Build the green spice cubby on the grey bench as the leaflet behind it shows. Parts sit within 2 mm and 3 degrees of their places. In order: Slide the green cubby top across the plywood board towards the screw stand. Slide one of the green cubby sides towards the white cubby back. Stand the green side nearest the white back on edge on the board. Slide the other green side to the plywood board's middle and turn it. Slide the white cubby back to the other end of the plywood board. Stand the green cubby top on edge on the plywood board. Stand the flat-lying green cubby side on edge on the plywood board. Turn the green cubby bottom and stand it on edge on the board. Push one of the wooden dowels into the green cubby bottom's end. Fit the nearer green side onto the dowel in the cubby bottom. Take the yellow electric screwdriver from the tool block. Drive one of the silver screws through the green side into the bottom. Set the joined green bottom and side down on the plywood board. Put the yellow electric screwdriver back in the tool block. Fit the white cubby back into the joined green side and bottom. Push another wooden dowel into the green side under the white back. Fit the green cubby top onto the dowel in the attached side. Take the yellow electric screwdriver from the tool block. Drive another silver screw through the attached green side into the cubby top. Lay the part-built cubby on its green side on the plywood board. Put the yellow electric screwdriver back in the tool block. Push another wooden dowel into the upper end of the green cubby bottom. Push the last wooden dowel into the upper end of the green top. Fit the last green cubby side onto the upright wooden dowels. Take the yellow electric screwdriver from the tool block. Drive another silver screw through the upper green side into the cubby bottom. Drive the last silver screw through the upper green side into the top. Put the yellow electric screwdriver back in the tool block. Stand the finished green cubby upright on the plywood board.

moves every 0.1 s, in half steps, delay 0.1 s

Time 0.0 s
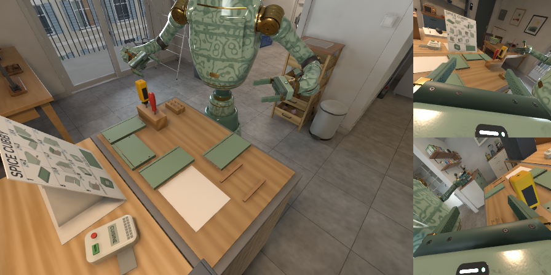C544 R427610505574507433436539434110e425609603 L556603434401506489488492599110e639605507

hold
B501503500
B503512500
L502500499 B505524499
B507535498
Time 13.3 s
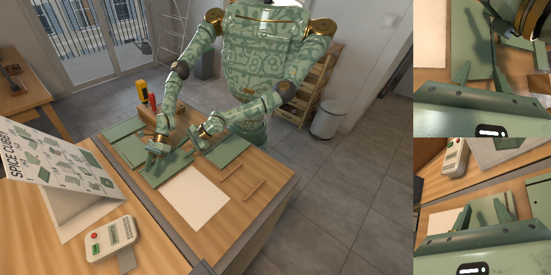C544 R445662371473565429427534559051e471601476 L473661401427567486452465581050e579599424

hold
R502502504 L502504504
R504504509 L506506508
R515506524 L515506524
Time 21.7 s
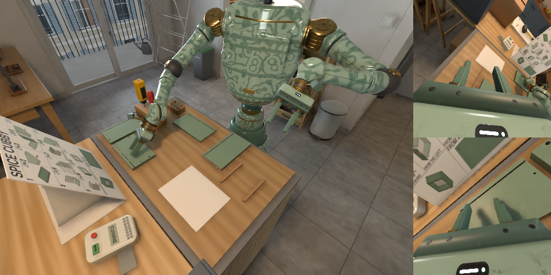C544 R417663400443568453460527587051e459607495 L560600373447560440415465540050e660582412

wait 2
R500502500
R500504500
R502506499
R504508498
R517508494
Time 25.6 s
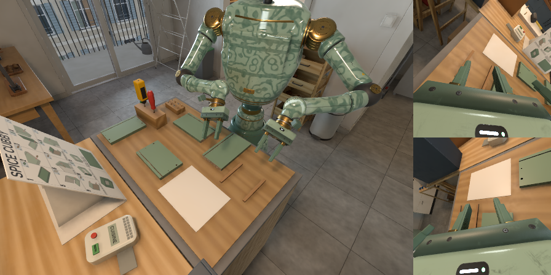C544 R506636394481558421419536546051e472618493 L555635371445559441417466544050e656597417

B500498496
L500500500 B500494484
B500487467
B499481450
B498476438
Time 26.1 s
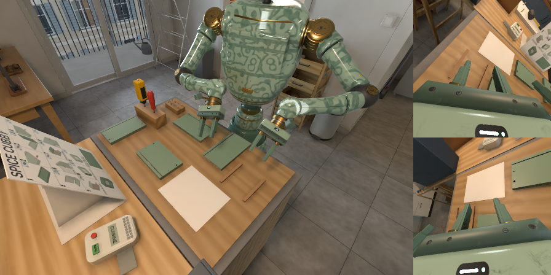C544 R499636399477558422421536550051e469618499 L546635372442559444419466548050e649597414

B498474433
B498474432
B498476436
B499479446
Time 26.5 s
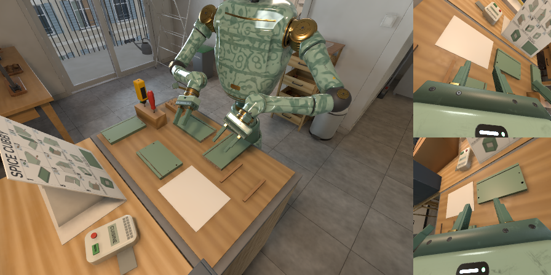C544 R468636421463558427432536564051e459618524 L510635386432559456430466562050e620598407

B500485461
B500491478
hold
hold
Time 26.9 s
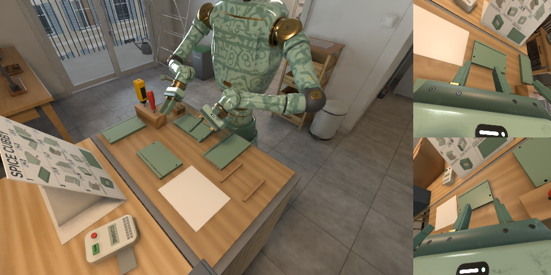C544 R451636438455558432440536571051e455618542 L489635398428559464438466570050e600598406

hold
hold
hold
R497510493 L492510497
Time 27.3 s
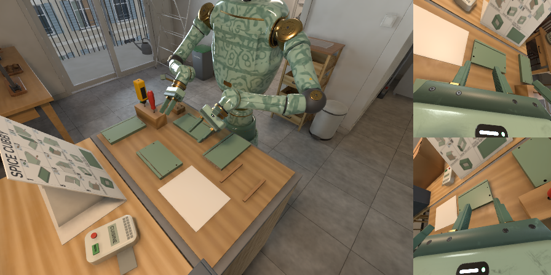C544 R452636437454558432440536571051e455618542 L489635398427559464438466570050e600598406

R490522483 L483522492
R482542469 L468542484
R474558457 L457558478
R472568451 L450568476
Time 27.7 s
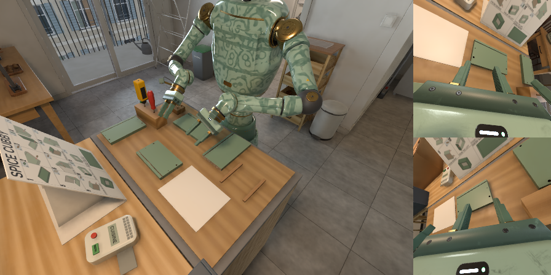C544 R449641434454558433440536571051e455618540 L485639396428559464438466570050e597600407

R469570450 L449570475
R473568455 L454566477
R479560463 L464560483
R487548475 L475548489
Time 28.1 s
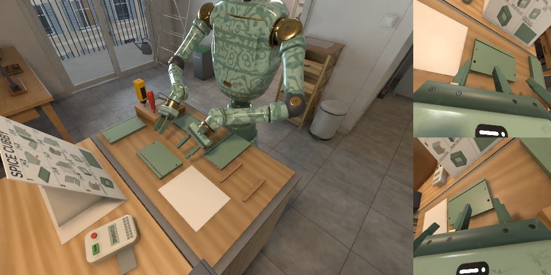C544 R443656424454558433440536572051e458616531 L475654390427559465438466570050e585606410

R495538485 L483538497
R501524488 L488524503
R508512488 L488512508
R508504490 L491504509
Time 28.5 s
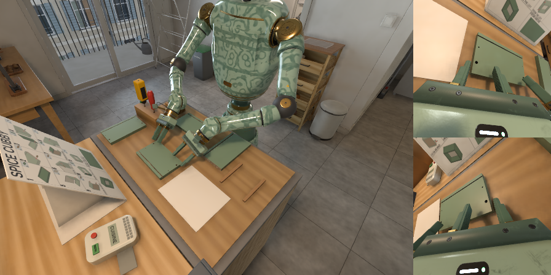C544 R441664419454558432440536571051e462616526 L470662389427559464438466570050e579609413

R509498491 L491498509
R507488492 L491488509
R506474489 L485474507501502502500
R501452482 L480452500
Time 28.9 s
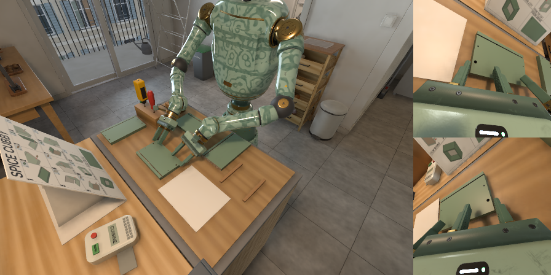C544 R441664418453558433440535572052e463616525 L469663390428559463437467570051e578610414

R495436478 L476436495
R487428471 L468430488
R479430463 L461432482
R474434457 L454434475
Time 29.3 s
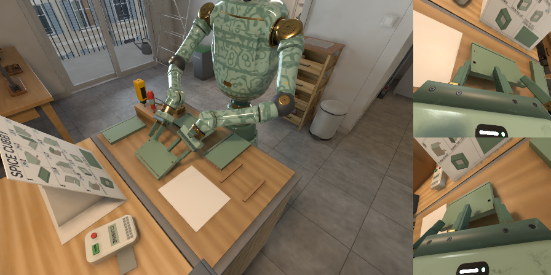C544 R438653415453558434440534573052e460612523 L466652387428559463437467570051e576604410

R471438454 L452438471
R473438455 L453438473
R476436461 L457436478
R486436469 L466436487
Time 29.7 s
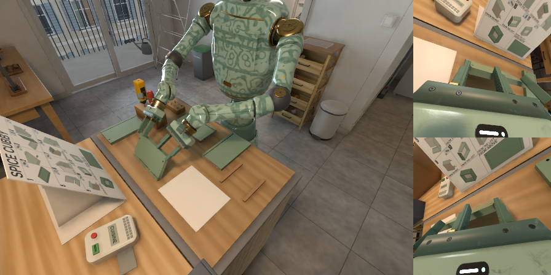C544 R430641407453558434441534573052e458603515 L458640379428559463437467570052e568596407

R495440478 L476440495
R504456485 L485456505
R509474491 L491474509
hold
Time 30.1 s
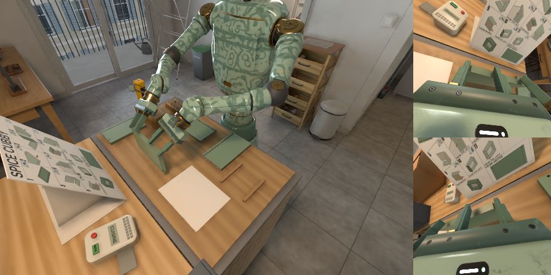C544 R426631403453558434441535573052e456597512 L454629375428559463437467570052e564589406

R511492495
hold
hold
hold
B498504501
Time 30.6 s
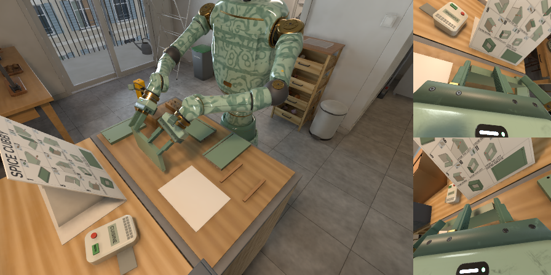C544 R426630403453558434440535572052e456597512 L454628375428559463437467570051e564589406

B494510503
B489516504
R516492493 B485522506
B482529508
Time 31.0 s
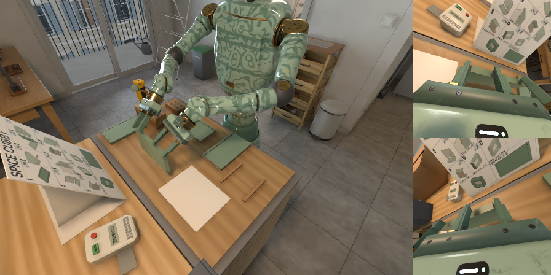C544 R433630401454558433440535572052e460597510 L460628373429559462436467570051e569589405

B479534509
B475538510
B474540511
B472542512
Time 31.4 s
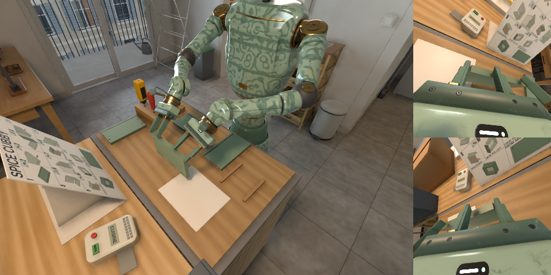C544 R453630393456558432438535570052e477597504 L482628366430559460434467568051e588589402

B472543512
B472543512
B473542512
B475539511
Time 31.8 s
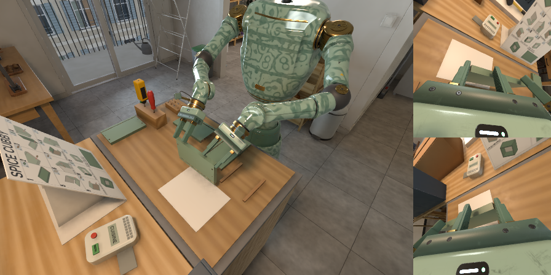C544 R479630385458558430435535568052e499597496 L509628359431559458432467565051e614589398

B478535510
B481530508
B484524507
B488518505
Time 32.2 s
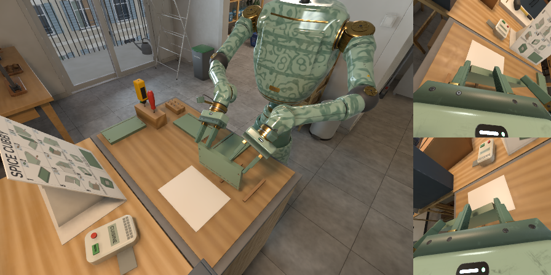C544 R500630379460558429434535566052e517597491 L530628354432559456430467564051e635589396

B493511503
hold
hold
hold
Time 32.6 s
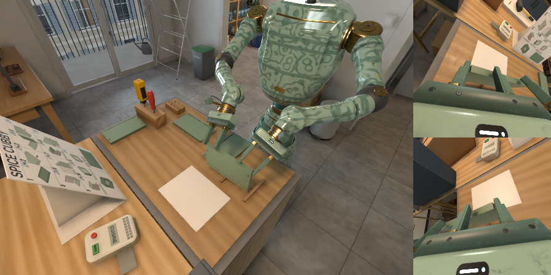C544 R506630378460558429433535566052e524597489 L536628353433559456430467563051e643589395

hold
hold
hold
hold
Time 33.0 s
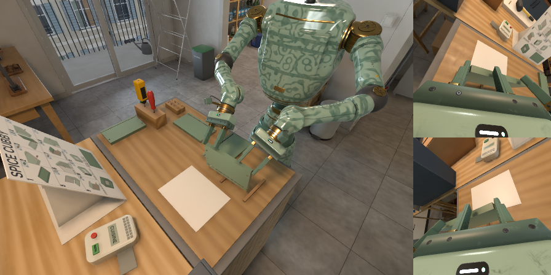C544 R505630378460558429433535566052e523597489 L536628353433559456430467563051e642589395

hold
Re493488499
Re484474498
Re480468496
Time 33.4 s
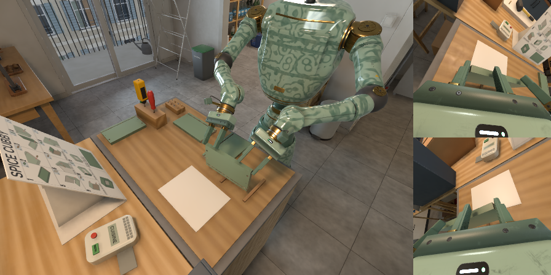C544 R505630378460558429433535566052e523596489 L536628353433559456430467563051e642589395

Re482466495
R518494501 L497494512502504504500
R530494508497502497500 L506492517502508504500
R553498520497510497500e505514502 L521494523503512503500
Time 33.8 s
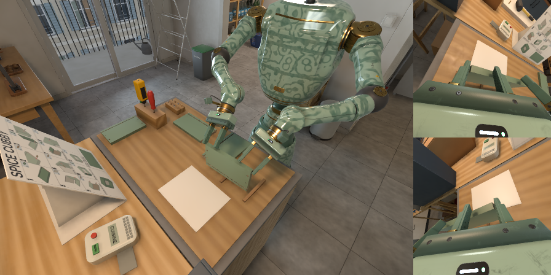C544 R506630379460558429433535566052e519590489 L536628353432559456430467564051e643589395

R578498533497518497500 L539494528503518503500
R596498542497522497500 L552494533504524505500
R603496548497526497500 L557496540504526505500
R603494548497526497500 L558496542504526505500
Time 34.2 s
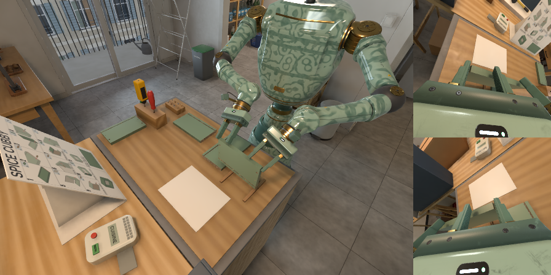C544 R520630387450558436444535575052e522595490 L546628357428559465438467571051e654588393

R605494549494526496500 L558496542504528505500
R607496548494528496500 L557496544504528505500
R607496548495528498500e590546486 L558496546504528505500
R599496543495526498500e586534487 L554500546504526505500
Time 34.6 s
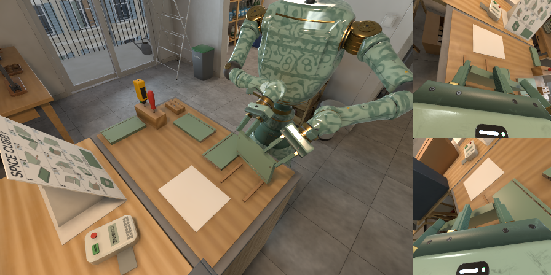C544 R540630398438558447461536585052e535606488 L560628363422558477451466580052e670584392

R589500537495522498500 L546504543504524505500
R567512527495516498500 L532512536505520502500
R541524514495510498500 L517524528505514502500
R520530504 L505532522
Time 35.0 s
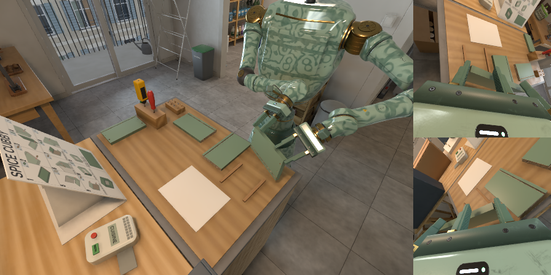C544 R556632405430557456474537589052e552614487 L569629368419558488463465586052e681580393

R510532498 L497534519
R507528497 L497530517
R505520496 L494522516
R505512496 L494516516
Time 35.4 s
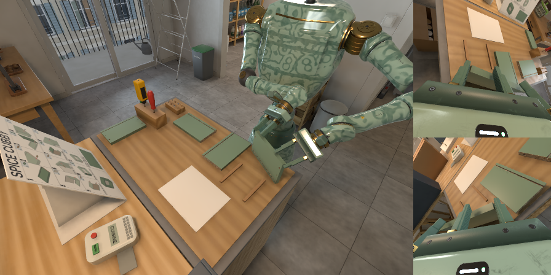C544 R557639406430557457476537590052e555615488 L570636369419558489464465586052e681582394

R505508496 L494510516
R505508496 L495508518
hold
hold
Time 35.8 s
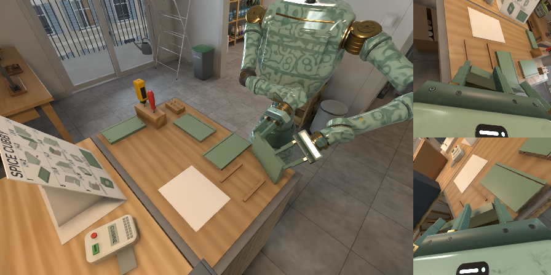C544 R557640406429556457475537589052e555615488 L570638368419557488464466587052e681583394

hold
L495508518
hold
R503504497
L494508516
R501504502 L495508513
R499502507 L499506507
R496498515 L502500499
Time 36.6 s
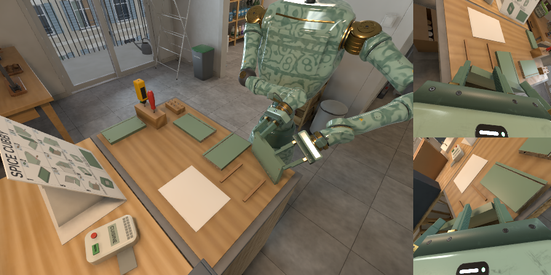C544 R557641406430556457475537589051e554616488 L570638368418557489464465587051e681584394

R493482519 L504482489
R494460520 L506458484
R495446518e495502504 L505436487500498500500
R496440515e500498500 L499418494500492500500
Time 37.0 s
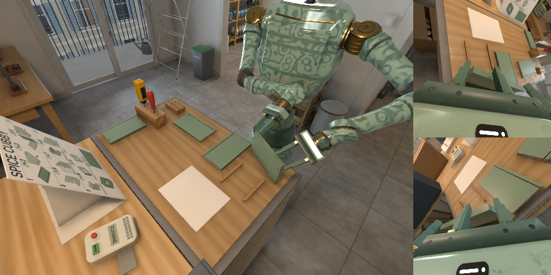C544 R556637410431557456475539589051e553618491 L571635366418557491465464586050e681582394

R495452509 L493404503500484500500
R498474505 L487398515501478502500
R499490503 L485394520501472502500
L484390523502470499500
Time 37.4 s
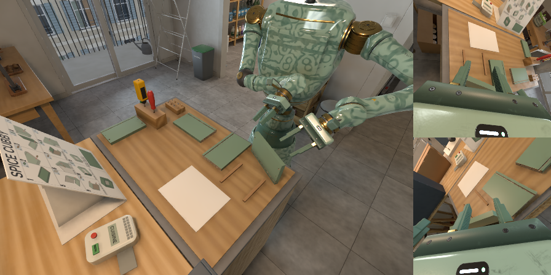C544 R555627411431557456475539589051e553618491 L570616367420557483457464582050e684574393

L490396531501470497500
L502414539501468497500
L516442541500468496500
L525474541502470495500
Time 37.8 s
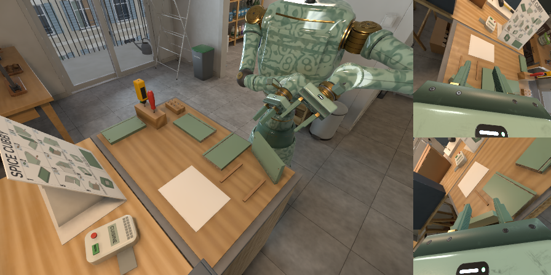C544 R555627412430557456475539589051e553618491 L568595373426558466439464571050e681568391

L526496532502478495500
L516506517501488497500
L508508507
hold
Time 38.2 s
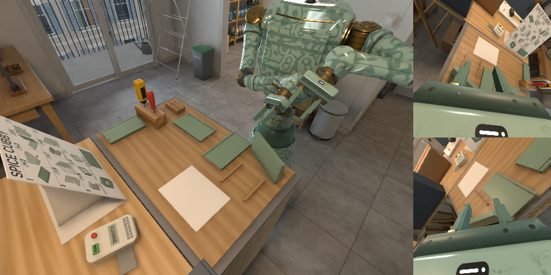C544 R555627412430557456475539589051e553618491 L573592379434560455428466560050e680566391

hold
hold
B501500500
B504501502
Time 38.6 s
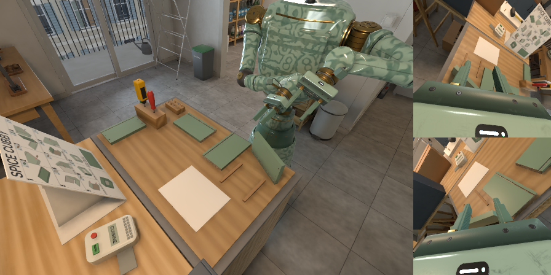C544 R555627412430557456475539589051e553618491 L573593380434560455427466560050e680567391

B508501504
B512502505
B516502506
B519503508
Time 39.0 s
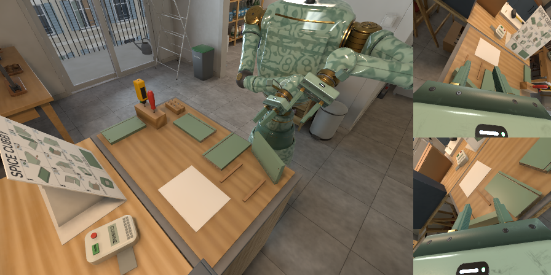C544 R555627408431557455474539588051e551618488 L573593376435560454427466559050e679567389

B522503510
B525504511
B527504512
B528504512
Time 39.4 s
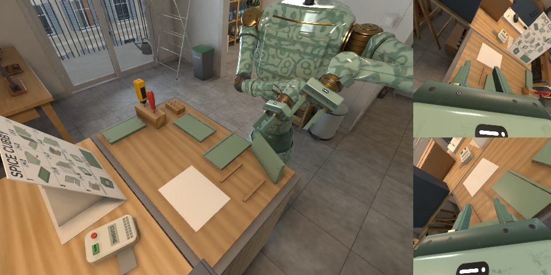C544 R553627397432557453471539588051e548618478 L572593366436560452425466557050e678567382

B528504512
L501498502 B528505512
B528505513
B527504512
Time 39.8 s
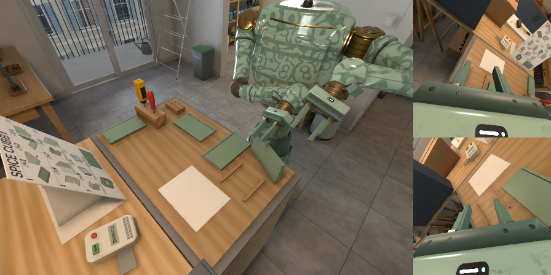C544 R551627384434557450468539587051e543618465 L571592354438560450423466554050e677567374

B525503511
B523503509
B520503508
B516503507
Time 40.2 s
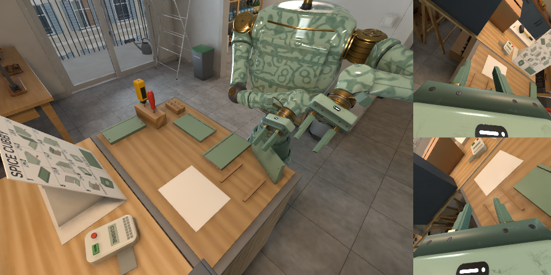C544 R549627373436557449466539586051e539618453 L571593343440561448421466551050e676567367

B512502506
B508501504
B504500502
hold
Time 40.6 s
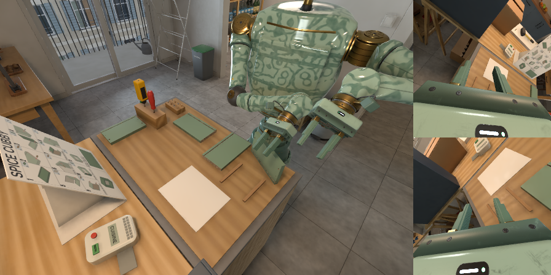C544 R549627368436557448464539585051e537618447 L571593339440561447421466550050e676567363

hold
hold
hold
R484502507500502500500
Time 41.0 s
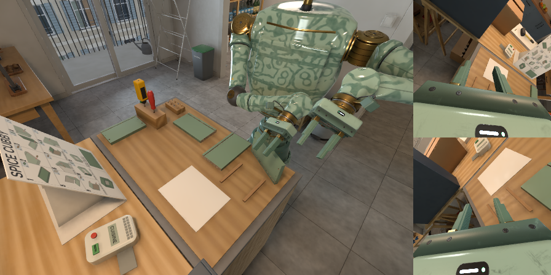C544 R549627368436557447464539585051e537618446 L571593339440560447421466550050e676567363

R465504516500504500500
R438506528501508502500
R414510539503512501500
R400512545503514501500
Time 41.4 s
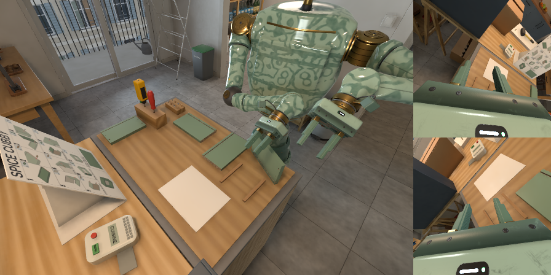C544 R540628372434556450467538587051e533620450 L571593339440560447421466550050e676567363

R392512548503514503500e435514547
R392514548502514504500e432508548
R392514548501516502500e434506549
R393514550503516501500e437502550
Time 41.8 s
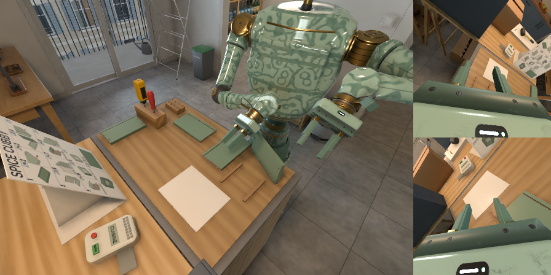C544 R518631382429556458476536590051e520623460 L571593339440560447421466550050e676566363

R393512550503514503500
R395512549503514503500
R393514550503514503500
R392514548503516501500
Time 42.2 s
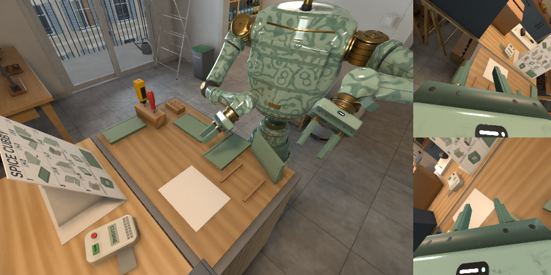C544 R495634393424556467485534593051e506623471 L571592339440560447421466550050e676567363

R392512548503516501500e440474551
R395512549503514503500
R393512550502514504500
R396512551503514501500
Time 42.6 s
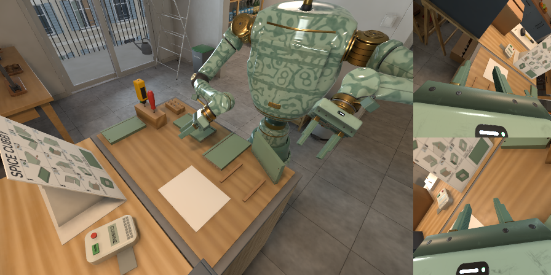C544 R472637403420555476494532595051e494617482 L571593339440560447421466550050e676566363

R394512552503514501500
R393512550503514501500
R395512549501514502500
R398512550503514503500e468464532
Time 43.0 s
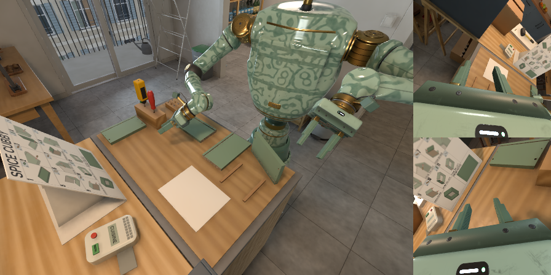C544 R450639414418555485504531595051e485611492 L571593339440560447421466550050e676567363

R396512551503514503500
R396510551503514501500
R396512551501514502500
R396512551502514504500
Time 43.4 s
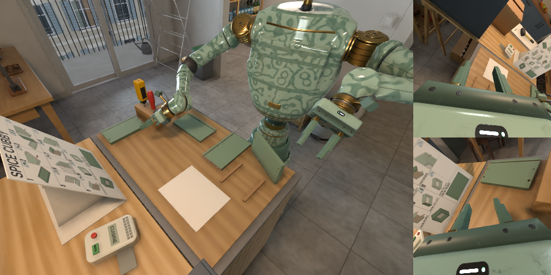C544 R427642425416554495513529595051e479604498 L571593339440560447421466550050e676567363

R400512550503514501500
R410510543503512501500
R426508536501510502500
R453506523501506502500
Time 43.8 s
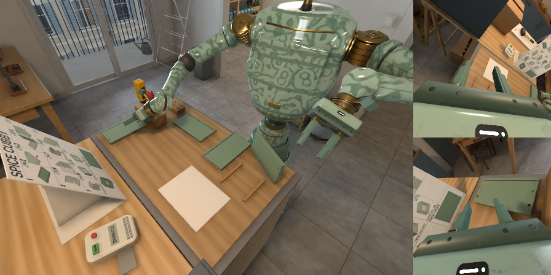C544 R407645434415552504522528594051e477600499 L571593339440561447421466550050e676567363

R477502513
hold
R500500500
hold
